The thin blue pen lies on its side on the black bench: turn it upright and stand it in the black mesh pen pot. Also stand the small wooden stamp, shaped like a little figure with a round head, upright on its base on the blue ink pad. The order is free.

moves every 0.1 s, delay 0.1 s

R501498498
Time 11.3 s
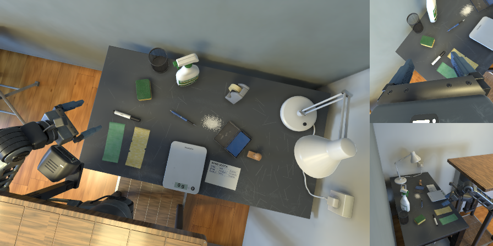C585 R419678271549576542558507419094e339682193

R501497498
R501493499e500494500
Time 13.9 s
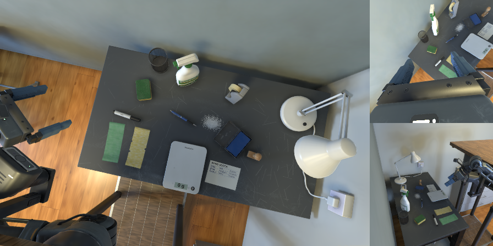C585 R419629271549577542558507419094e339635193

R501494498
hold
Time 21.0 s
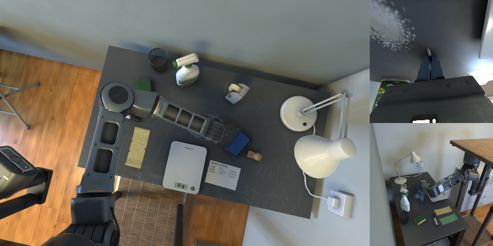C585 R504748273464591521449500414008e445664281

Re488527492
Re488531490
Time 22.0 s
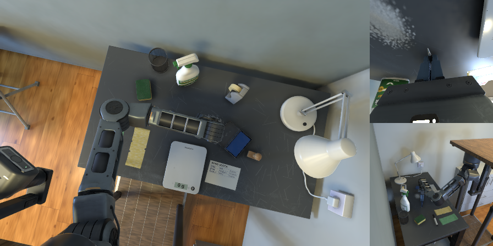C585 R504746273465591522449501414008e438687272

R493473503500493488500
R490472505500491485500
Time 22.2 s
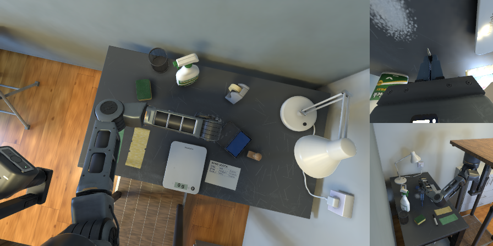C585 R503741274471593520453504412008e434687272

R486472508500491484500
R484473509500491484500
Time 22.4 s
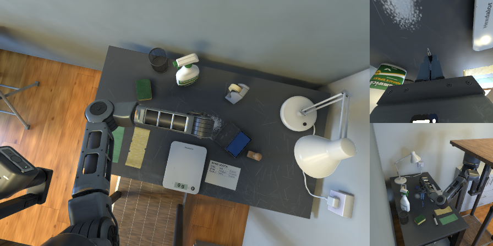C585 R501735275481596519460510409008e426687271

R482473511500490484500e457506485
R480474512500490483500
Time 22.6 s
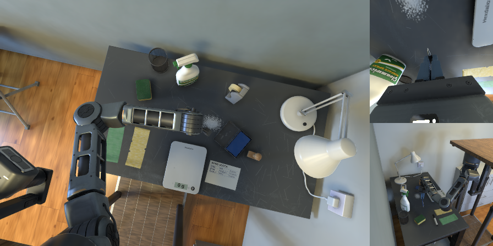C585 R497729277492598518468514406008e417687269

R479475514500490483500
R479474516500490484500
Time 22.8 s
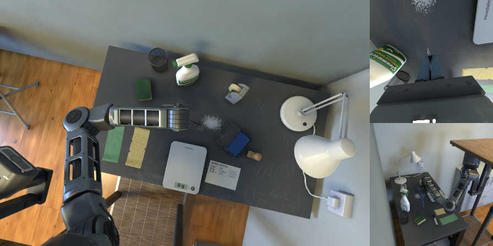C585 R492723280503598518477518404008e408688265

R479474517499490484500
R479475519499490484500
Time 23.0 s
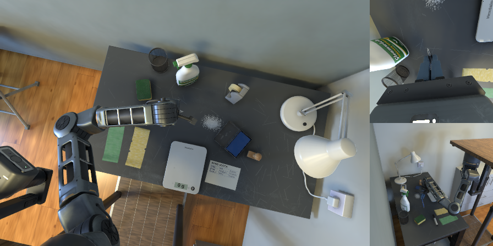C585 R488718284514597518487520403008e399689261

R479475522500489484500e475511474
R480475525500489484500
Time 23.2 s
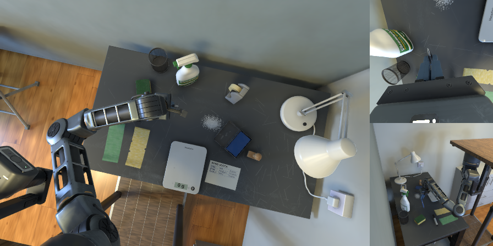C585 R483713289524595519497521402008e392691255

R482475528499489484500
R484476532499489484500
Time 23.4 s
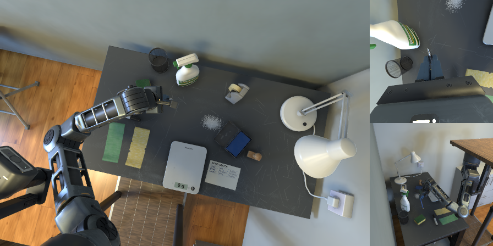C585 R478707294534592522508520402008e387693250

R488478536500489485500
R492480539500489485500
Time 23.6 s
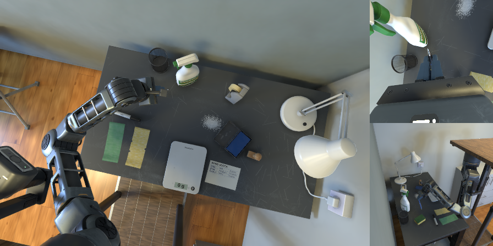C585 R475703302543587524518518403008e385695247

R497482543500489485500
R500484546500488485500
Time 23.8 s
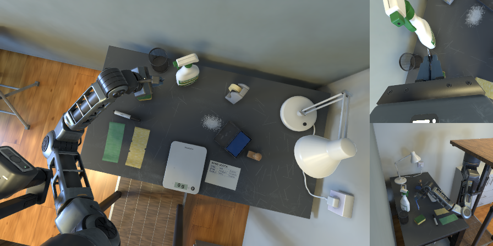C585 R473699311550582528528515405008e385695246

R504488549500487485500
R506491550501487485500
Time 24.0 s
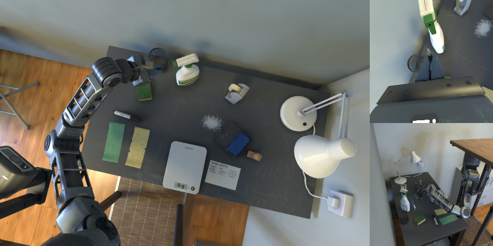C585 R473696321557576532538510408008e386696247

R506495548501488486500e519507509
R505497544501490488500
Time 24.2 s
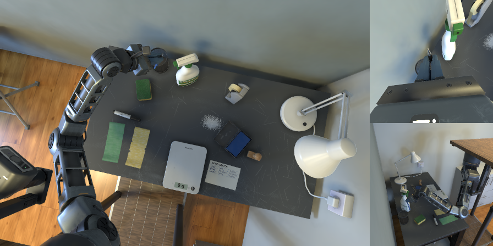C585 R474694333561569538547506412008e389696249

R503498533501492492500
R500498520501494495500
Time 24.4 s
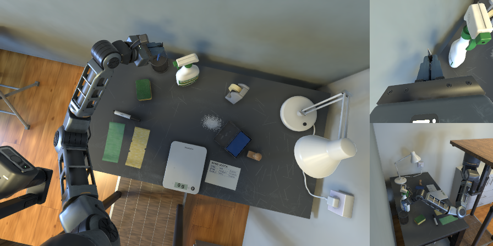C585 R475694342564564542554502416008e393697251

R500499509
hold
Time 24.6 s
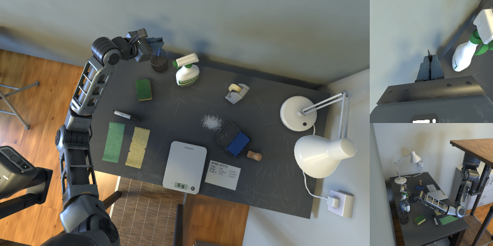C585 R474694346565562545557500418008e394698252

hold
R501498498
hold
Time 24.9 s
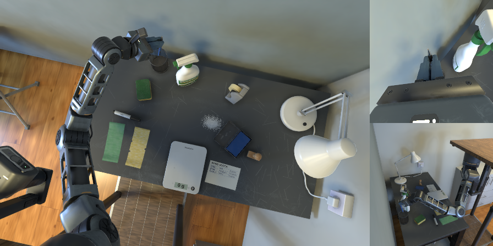C585 R474694346565562545557501418008e395698252

hold
R501498498
R502498498
R502498498
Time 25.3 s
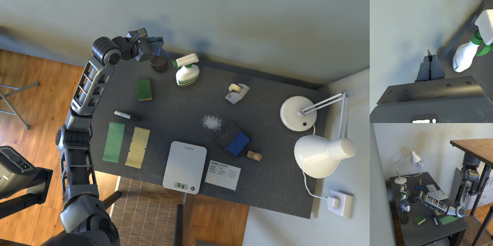C585 R475694346564562545557501418008e395698252

hold
hold
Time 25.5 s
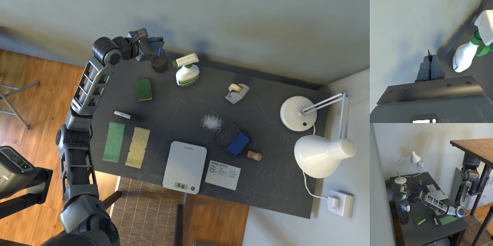C585 R475694346564562545557501418008e395698252

R500504500
R499512501
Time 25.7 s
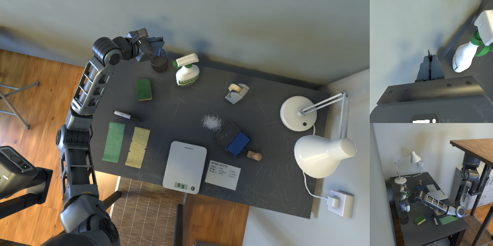C585 R475694346564562545557501418008e395698252

R498525501
R498536501
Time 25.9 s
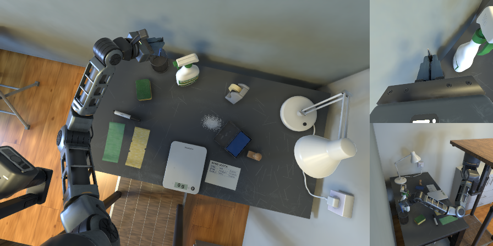C585 R475697346565562545557501418008e395699251

R499542500
R499543499500500500500
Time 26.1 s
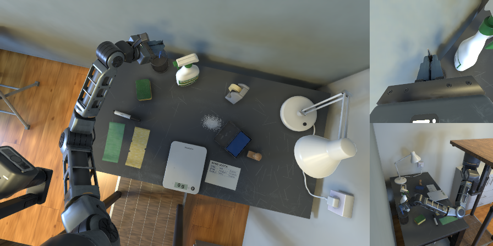C585 R474705347565562545557501418008e396702248

R500536498
R500527498
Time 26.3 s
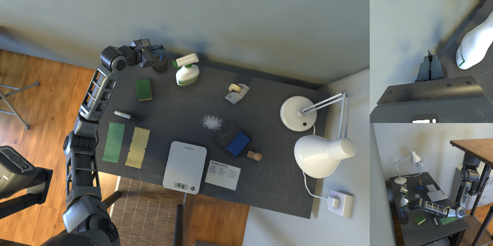C585 R474714347565562545557500418008e398707245

R500516498
R500507499500500500514
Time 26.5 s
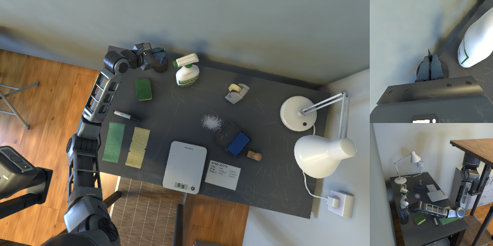C585 R474721347565562545557500418008e399709243

hold
hold
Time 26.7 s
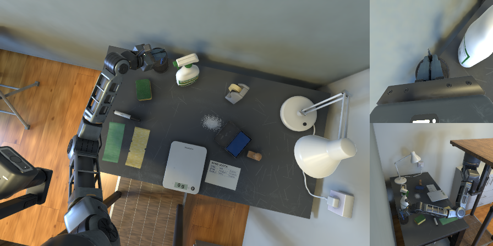C585 R474721347565560546557501418008e399710242

hold
hold
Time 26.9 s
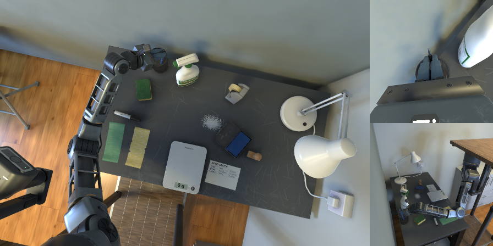C585 R474721347566560546557500418008e399710242

hold
hold
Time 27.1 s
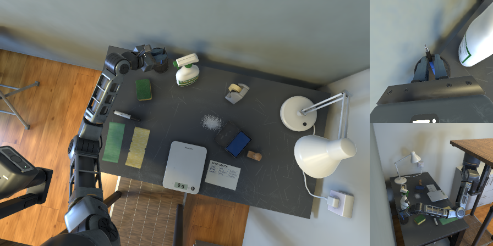C585 R474723347565561545557500418022e399710242

hold
hold
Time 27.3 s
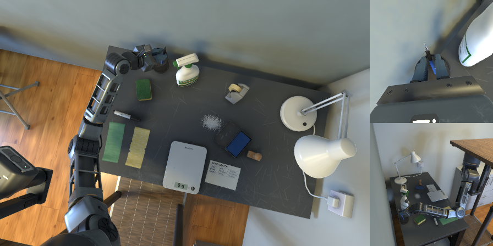C585 R474723347565561545557500418022e399710242

hold
hold
R498495497
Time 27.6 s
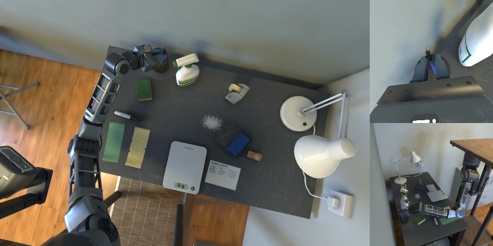C585 R474723347565562545557500418022e399710242

R495491495
R491486490
